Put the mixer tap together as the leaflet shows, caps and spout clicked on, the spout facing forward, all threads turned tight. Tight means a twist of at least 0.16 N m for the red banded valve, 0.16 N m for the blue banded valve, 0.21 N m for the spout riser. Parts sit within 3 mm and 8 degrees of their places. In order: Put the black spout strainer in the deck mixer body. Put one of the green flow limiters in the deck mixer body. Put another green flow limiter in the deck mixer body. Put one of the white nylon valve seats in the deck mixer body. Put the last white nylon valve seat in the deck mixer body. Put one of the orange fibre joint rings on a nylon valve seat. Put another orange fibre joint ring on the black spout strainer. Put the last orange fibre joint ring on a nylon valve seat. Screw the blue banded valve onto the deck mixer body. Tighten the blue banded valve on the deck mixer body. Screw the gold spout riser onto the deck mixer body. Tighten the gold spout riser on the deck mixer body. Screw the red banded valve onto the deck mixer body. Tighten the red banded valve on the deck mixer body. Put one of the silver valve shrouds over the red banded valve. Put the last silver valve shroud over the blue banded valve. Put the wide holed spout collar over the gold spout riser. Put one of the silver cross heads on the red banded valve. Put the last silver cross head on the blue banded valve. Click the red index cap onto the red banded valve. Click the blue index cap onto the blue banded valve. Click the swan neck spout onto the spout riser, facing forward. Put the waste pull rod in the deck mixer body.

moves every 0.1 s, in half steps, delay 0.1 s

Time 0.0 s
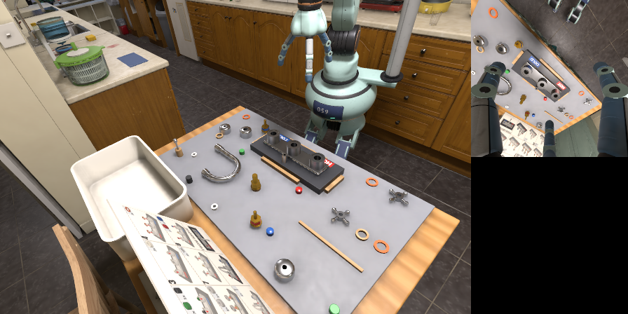C542 R539579432500600501581500441142t500418647i571541647m429541647e584510507

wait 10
R500494500
R500480500e500482500
R500464500e500462500
R498452498e500452500
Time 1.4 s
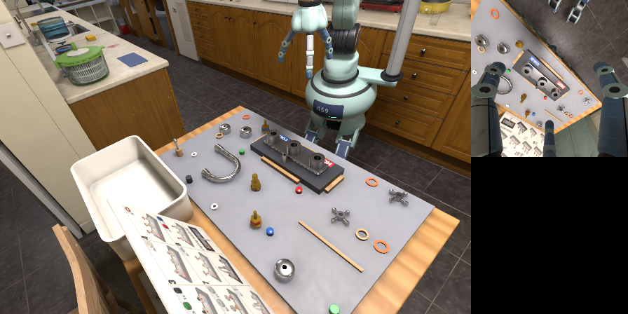C542 R539574432500600500581500441142t500418647i571541647m429541647e584506507

R498446496500500500500e500452500
R500448498e500450500
R500456500e500450500
R498460500500500500500e500450500
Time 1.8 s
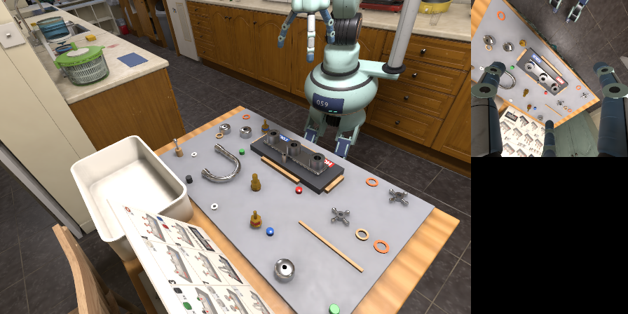C542 R539563432499600500581500441142t500418647i571541647m429541647e584495506

R498464500e500450500
R500476500e500452500
R502494502e500468498
hold
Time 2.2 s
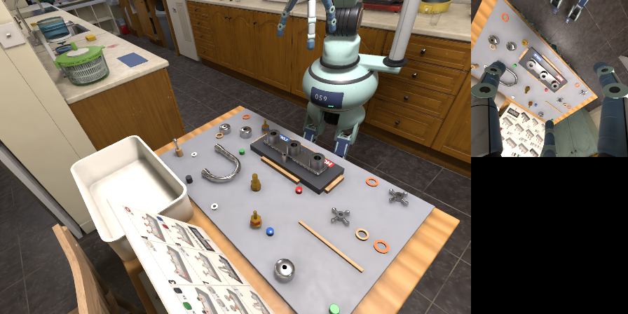C542 R539557432499600500581500441142t500418647i571541647m429541647e584486506

hold
R504496506500500500500
hold
Rt500503500i497498500m503498500
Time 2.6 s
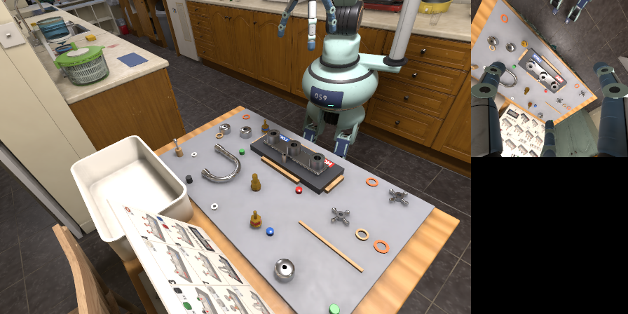C542 R539558433500600500581500441142t500418647i571541647m429541647e584486506

R494514506500508500500t500512500i490494500m510494500
R492532520500518500500i490494500m510494500
R487548532500526500500t500510499i491495499m509495499
R483560538500530500500t500506500i491495500m509495500
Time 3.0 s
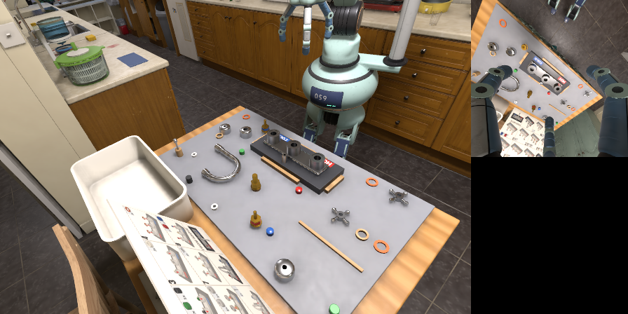C542 R538564436500600500573500432122t500431647i559534647m441534647e584486508

R481568542500534500500t500505500i490495500m510495500
R481570544500536500500t500505500i490494500m510494500
R483564540500534500500t500507500i490494500m510494500
R485554534500530500500t500508500i490494500m510494500
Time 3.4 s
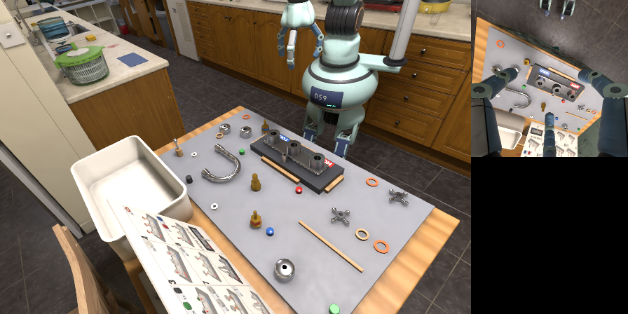C542 R533581447501600500550500414095t500440647i546527647m454527647e583485509

R488542528500522500500t500508500i490494499m510494499
R492534522500516502500t500508500i490494495m510494495
R496518512500510502500t500509500i490494491m510494491
R498504504t500509500i489494488m511494488
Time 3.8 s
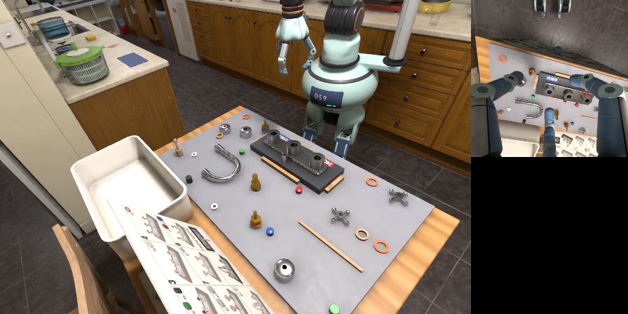C542 R532587450500600500541500409070t500449647i534520642m466520642e582486509

R500500500t500511495i490494491m510494491
Rt500512491i491495495m509495495
Rt500512488i496498498m504498498
Rt500512491i496498499m504498499
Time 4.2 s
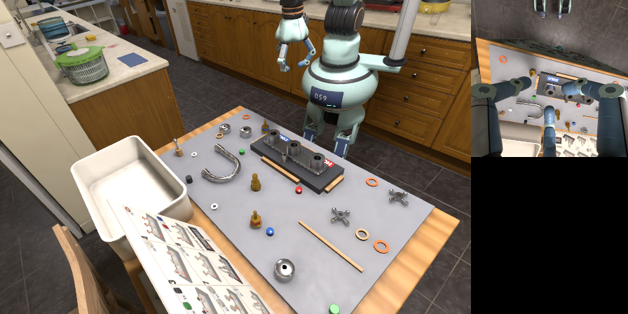C542 R532587450500600500541500409044t500464638i523513633m477513633e582485509

Rt500509495 B504502494
Rt500507498 B516508480
B530514463
Rt500499501i492495496m508495496 B541519449
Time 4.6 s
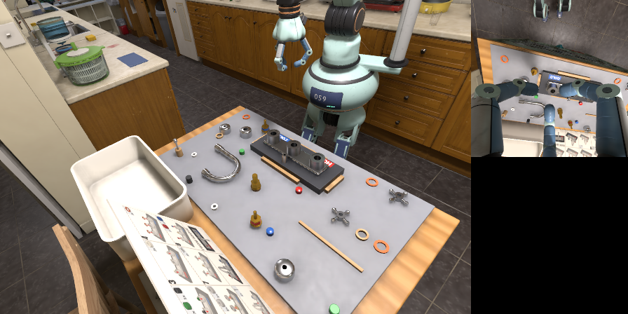C542 R527587448500600499535499406034t500474633i521512632m479512632e580486503

Rt500496500i499500500m501500500 B547521441
Rt500502500i501501501m499501501 B546520442
B540517450
B528513465
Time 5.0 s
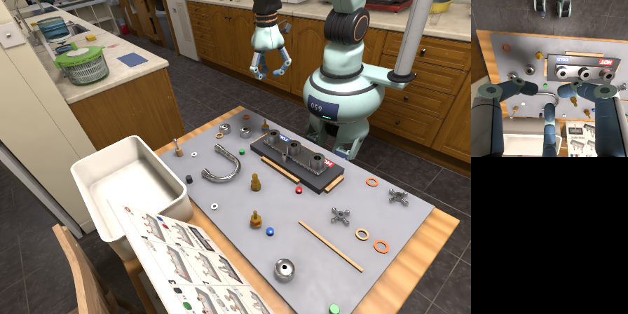C542 R508587438500600500519500402031t500475633i520512632m480512632e571485485

B512506484
hold
hold
hold
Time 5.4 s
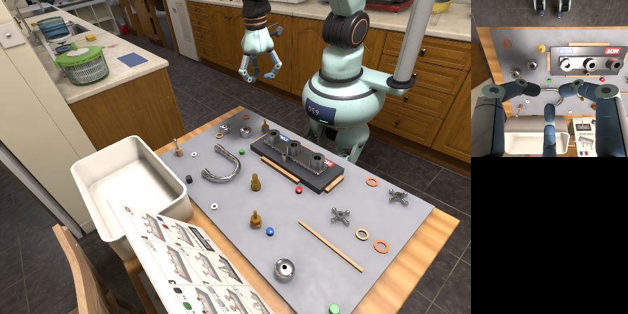C542 R506587439500600500516500401031t500476633i520512633m480512633e570486482

hold
hold
hold
hold
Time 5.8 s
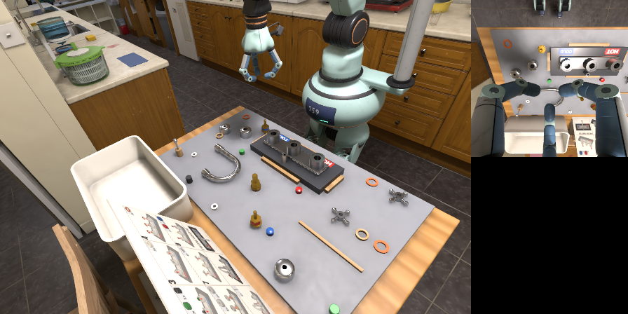C542 R506587438500600500516500401031t500476633i520512633m480512633e570485482

R484506488500506500500
R464516473500512500500
R451530463500518500500
R443540459498524502500
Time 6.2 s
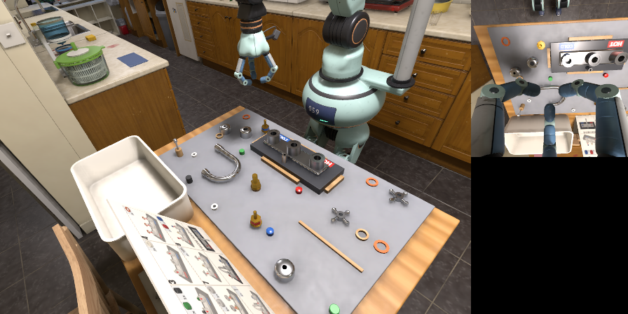C542 R499591433500600500508500400031t500476633i520512633m480512633e562488477

R437550453498530502500
R433556449498532502500
R429560447498532502500
R429560449498532502500
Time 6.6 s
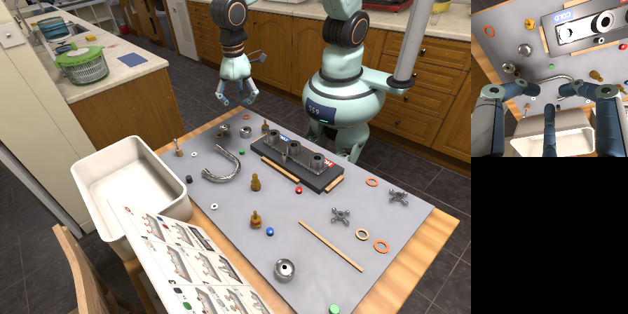C542 R484603423500600500484500401031t500476633i520512633m480512633e547497466

R429560449498532502500
R429558449498532502500
R429560447498532502500
R431560447498532502500
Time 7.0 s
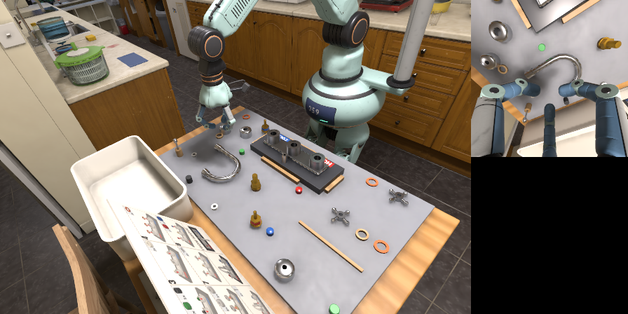C542 R468616411499600499461499408031t500476633i520512633m480512633e532513455

R431560447498534502500
R429560449498534502500
R433558451496530502500
R439556455496528502500
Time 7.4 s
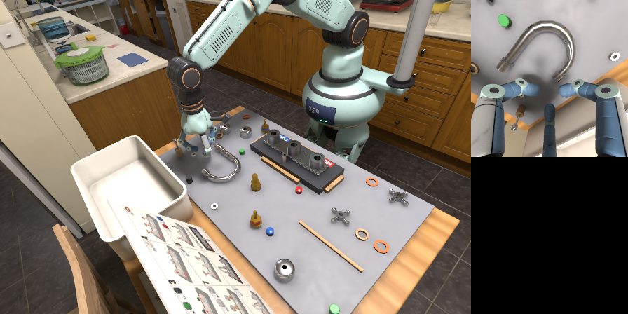C542 R451630399499600499437498422031t500476633i520512633m480512633e520533447

R447550461498526502500
R455542467498522502500
R466534475498514502500
R478530484498510502500
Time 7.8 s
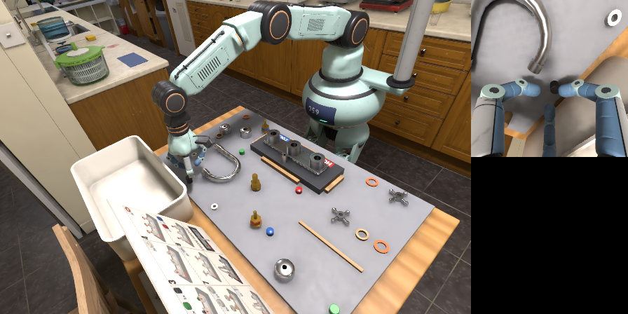C542 R442639393498600498427498432031t500476633i520512633m480512633e513554442

R488518492
hold
hold
hold
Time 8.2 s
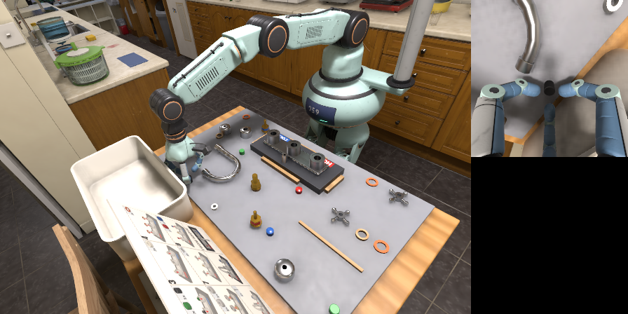C542 R441641392498600498426497433031t500476633i520512633m480512633e512558442

R498514500500506500500
R496528500500512502500
R496530502
R498522500500504500500
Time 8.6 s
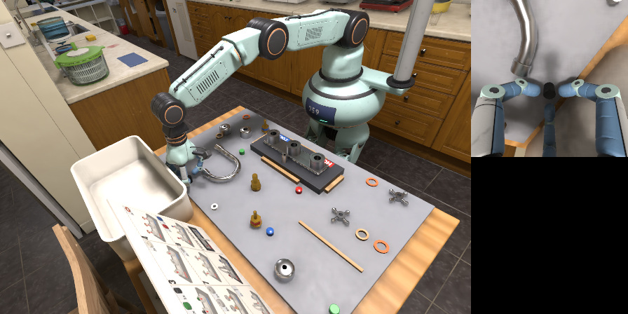C542 R441645392497600498422496437031t500476633i520512633m480512633e512561442

R500512500
R500504500
hold
hold
Rt500505500i496497500m504497500
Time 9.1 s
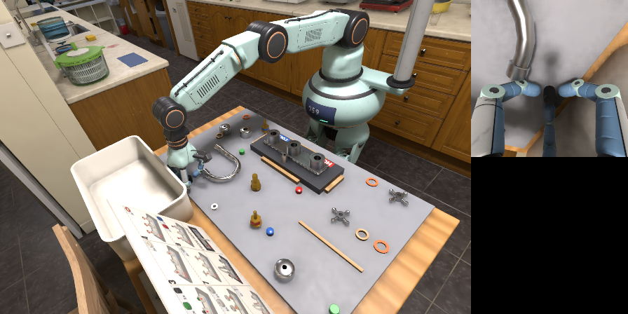C542 R441647393497600498422497438031t500476633i520512633m480512633e512562442

hold
Rt500505500i496497500m504497500
Rt500504500i496497500m504497500
Rt500504500i496498500m504498500
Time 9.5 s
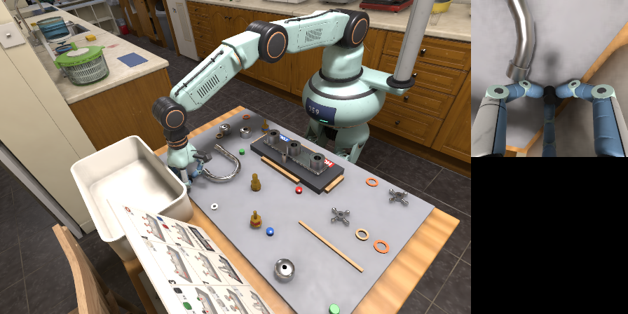C542 R441647393497600498422497438020t500482633i516509633m484509633e512562441

Rt500504500i495498500m505498500
Rt500499500i500500499m505498500
Rt500501498i497498498m502499498
Rt500504497i494496496m504497496
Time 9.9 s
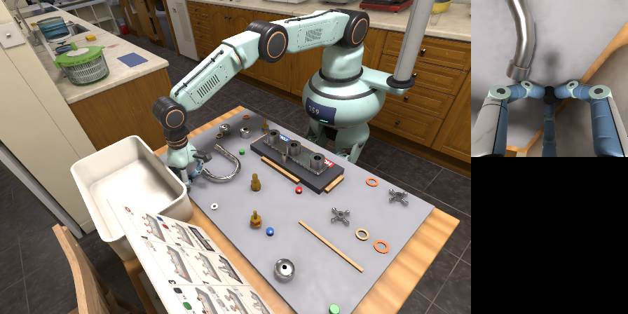C542 R441647393497600498422497438016t500483633i515508633m487507633e512562442

Rt500505497
R500492500500498500500
R502480500500496500500
R510468502500492500500
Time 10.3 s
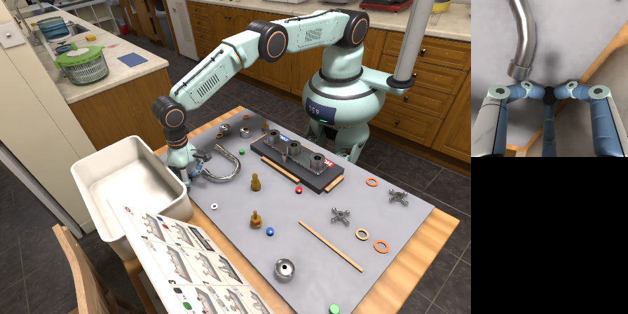C542 R441645393497600498423497436015t500484633i513508633m487507632e512561442

R524460504500486500500i496497497
R544454507500480500500
R564456513500474500500
R580464517500472500500
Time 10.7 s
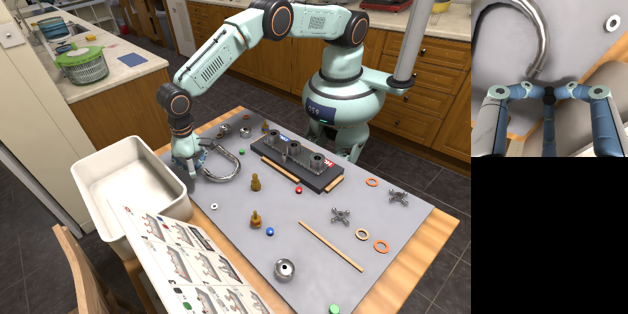C542 R450636394497600497433496426015t500484633i514508632m487507632e518542443

R592472518502470498500i495496496m505498497
R598478518502466498500i494495496m505497497
R600484518502466498500t500505497m506497496
R602486518502466498500
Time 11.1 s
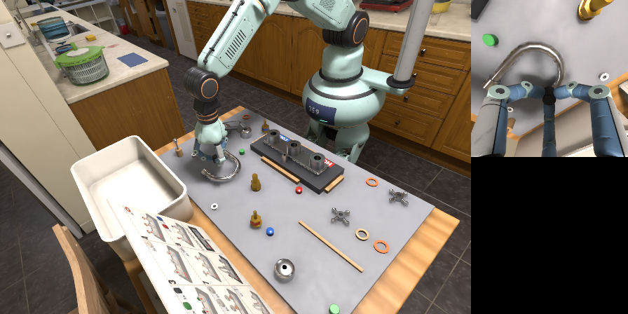C542 R474630398498600497456496410015t500484632i514508632m488507632e529522446

R600486520500468498500
R600486520500468498500
R600488518502466498500
R600488518502466498500
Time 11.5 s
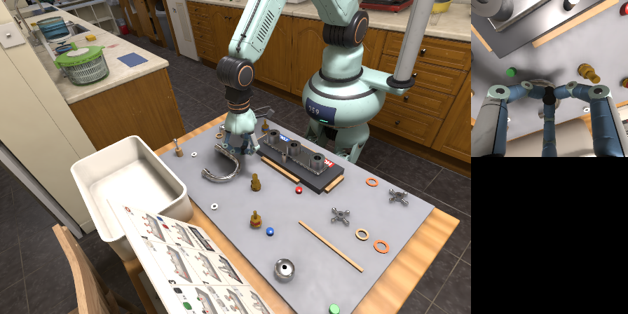C542 R493628401498600497477496403014t500484632i514508632m488507632e541509450

R600486518500468498500
R596488518500468500500
R590490516502470500500
R580492513502474498500
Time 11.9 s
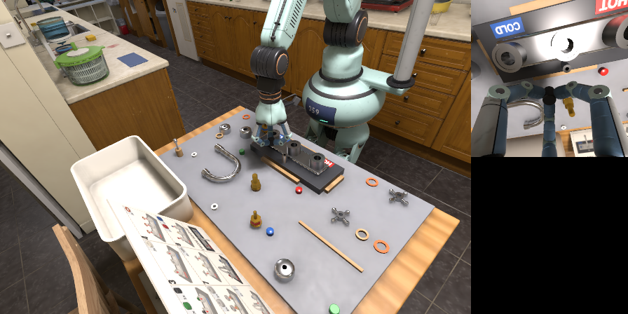C542 R517625405499600497504497400014t500484632i514508632m488507632e553500454

R568496513500478498500
R554500511500482498500
R542506507500488498500
R526506504500492498500
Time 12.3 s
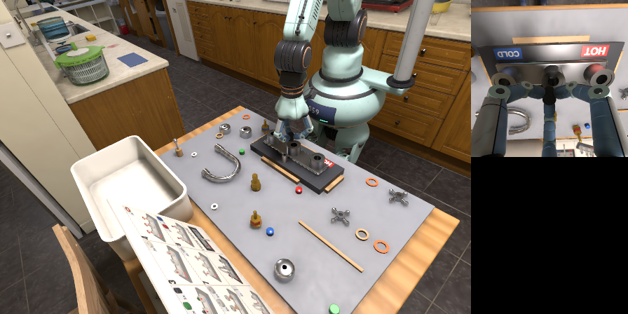C542 R527625407500600496515496401014t500484632i514508632m488507632e558496456

R510504502i494495496m505496497
hold
R500500500
hold
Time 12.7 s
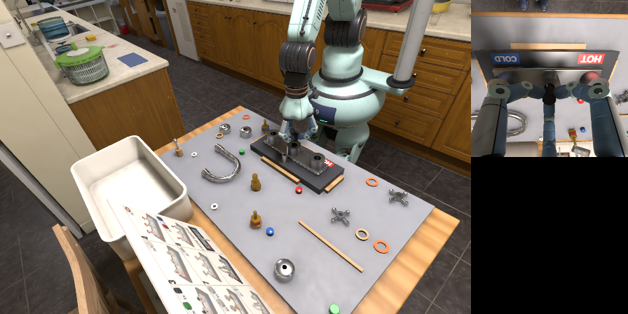C542 R529626407500600496517496402014t500484632i514507632m488507632e559496456

R498502498
R496504494
R494506494
R496508496
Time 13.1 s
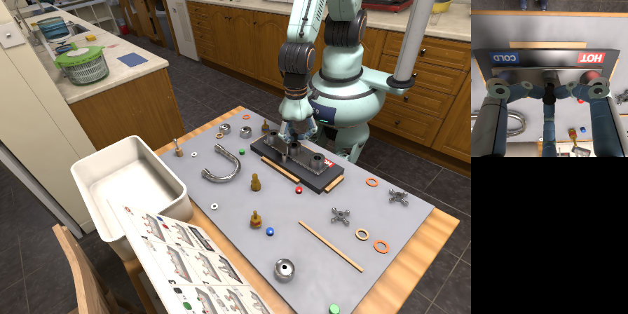C542 R528627406501600497517497402014t500484632i514507632m488507632e558497455

R498508498
R500510500
R500510500
R500508500
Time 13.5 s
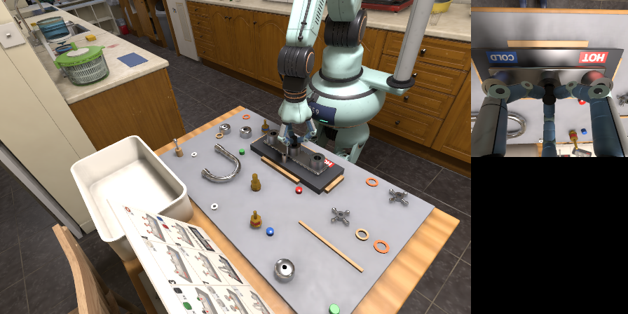C542 R528629406500600496517496402014t500484632i514507632m488507632e557498454

R500506500
R500506500
R500506500
R500506500
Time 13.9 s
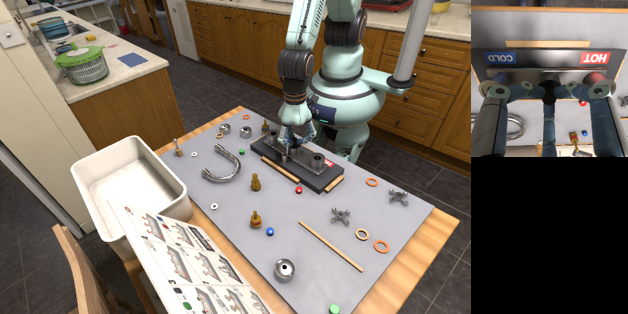C542 R528630406500600497517497402014t500484632i514507632m488507632e557499453

R500508500
R500506500
hold
hold
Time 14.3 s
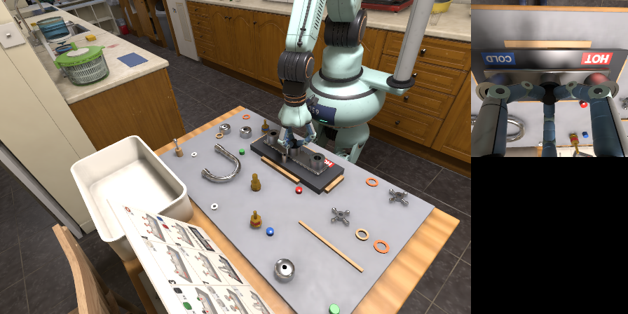C542 R528631406500600496517496402015t500484632i514507632m488507632e556499452

Rt500503498i496496497m503498498
Rt500501500i499499500m501500500
Rt500498500i501501500m499501500
Rt500496500i503502500m497502500
Rt500494500i505503500m494503500
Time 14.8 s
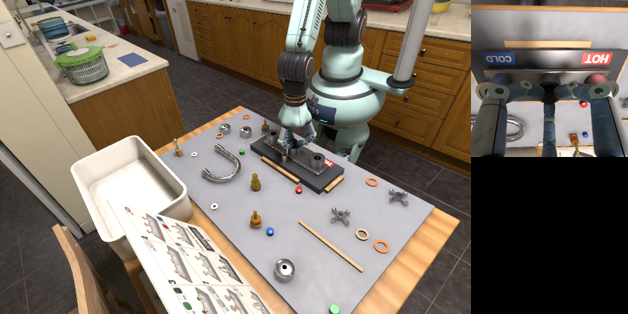C542 R528631406500600496517496402020t500480633i516509633m485508632e556499452

Rt500495500i505503500m494503500
Rt500498500i503502500
hold
hold
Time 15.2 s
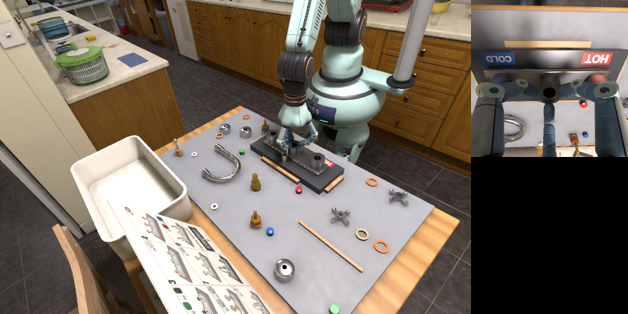C542 R528631406500600496517496402029t500477633i520511633m481511632e556499452

Rm500501500
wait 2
R500492500
R500480500
R500476500
R500484500
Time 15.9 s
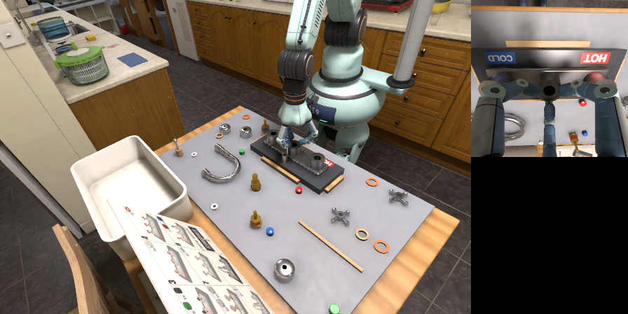C542 R528628406500600496517496402029t500477633i520511633m481511632e557498454

R500496500
hold
hold
B499501500
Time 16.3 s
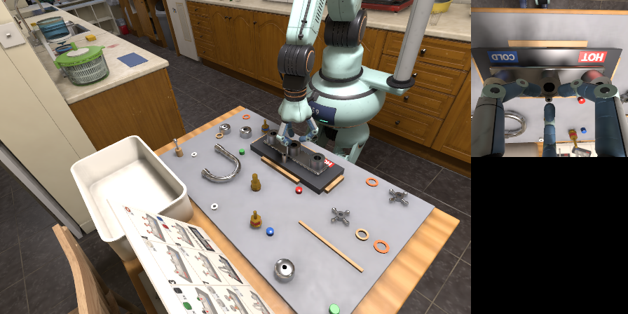C542 R528627406500600496517496402029t500477633i520511633m481511632e558497455

B499505500
B498511500
B497518500
B495524500
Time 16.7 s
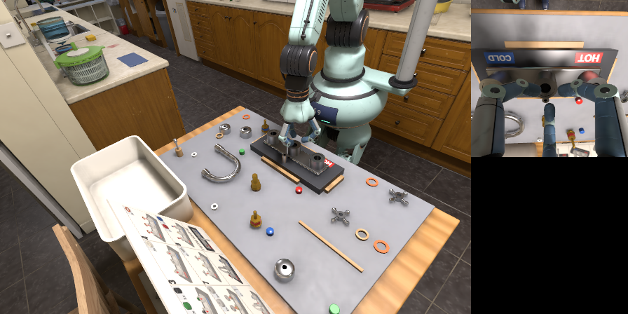C542 R532627402501600496517496402029t500477633i520511633m481511632e561497452

B494528500
B494531500
B494533500
B494533500
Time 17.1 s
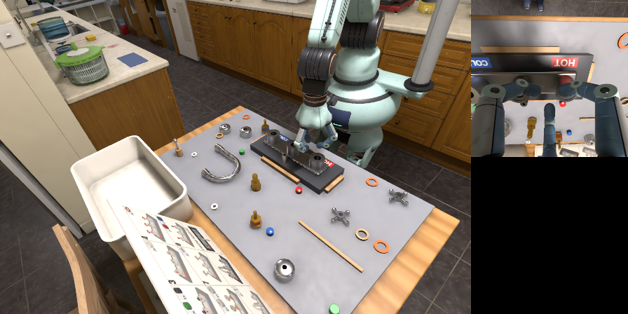C542 R543627393500600496517496402029t500477633i520511633m481511632e572498443

B494533500
B495530500
B495526500
B496521500
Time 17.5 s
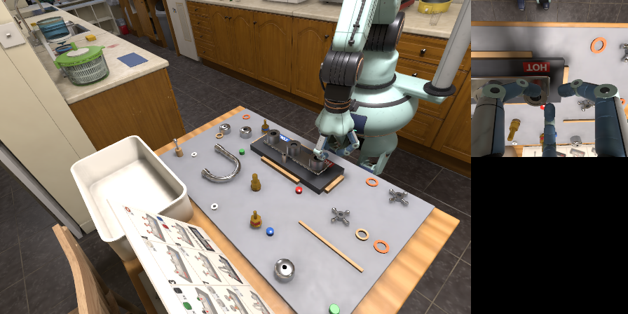C542 R552627385500600497517497402029t500477633i520511633m481511632e582498434

B497515500
B498508500
B500503500
B501505500
